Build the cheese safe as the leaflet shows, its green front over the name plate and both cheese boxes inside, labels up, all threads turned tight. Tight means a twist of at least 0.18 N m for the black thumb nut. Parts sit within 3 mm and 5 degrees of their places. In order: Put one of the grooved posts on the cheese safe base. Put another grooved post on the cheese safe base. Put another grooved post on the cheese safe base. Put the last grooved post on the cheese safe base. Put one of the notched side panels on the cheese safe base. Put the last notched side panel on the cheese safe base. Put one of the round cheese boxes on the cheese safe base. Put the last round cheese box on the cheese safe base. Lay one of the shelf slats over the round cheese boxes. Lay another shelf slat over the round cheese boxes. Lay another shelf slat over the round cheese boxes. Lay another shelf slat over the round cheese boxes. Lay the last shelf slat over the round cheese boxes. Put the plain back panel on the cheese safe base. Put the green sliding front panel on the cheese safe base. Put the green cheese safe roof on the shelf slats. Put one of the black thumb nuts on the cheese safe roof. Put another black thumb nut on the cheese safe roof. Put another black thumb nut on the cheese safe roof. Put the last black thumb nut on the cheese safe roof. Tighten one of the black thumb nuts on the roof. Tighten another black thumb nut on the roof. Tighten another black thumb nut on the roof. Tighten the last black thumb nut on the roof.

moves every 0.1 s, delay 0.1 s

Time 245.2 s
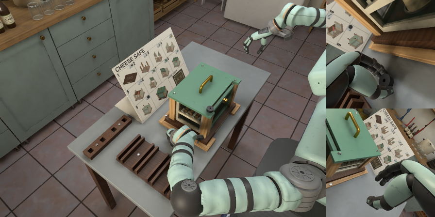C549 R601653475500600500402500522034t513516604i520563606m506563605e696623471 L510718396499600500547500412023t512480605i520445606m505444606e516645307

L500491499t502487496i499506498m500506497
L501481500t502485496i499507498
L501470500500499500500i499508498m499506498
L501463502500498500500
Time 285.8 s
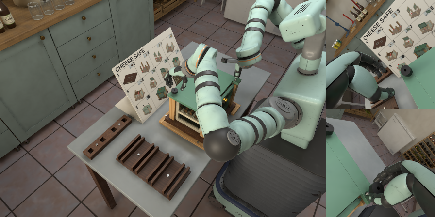C549 R580665449497600503538499592020t512523604i520555605m505556605e605603487 L512653419500600499588500452034t513484604i520438605m506437605e538623334

R501507500
R501505500
R502502501
hold
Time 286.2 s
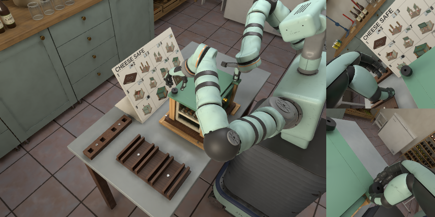C549 R580669449495600503538499592020t512523604i520555605m505556605e603606488 L512653419500600499588500452034t513484604i520438605m506437605e538623335

hold
hold
R501500500501512500500
R501500500501526500500
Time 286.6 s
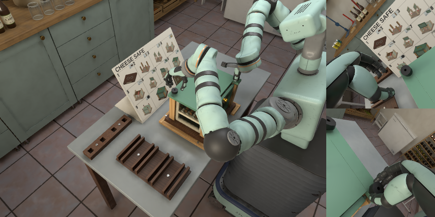C549 R580669449495600504541499591020t512523604i520554605m505556605e603606488 L512653419500600500588500452034t513484604i520438605m506437605e538623335

R501500500500539500500e493514506
R501500501499549500500t503513497i498492498m500493498e493519514
R501500501500555500500
R501500500500557500500e493539533
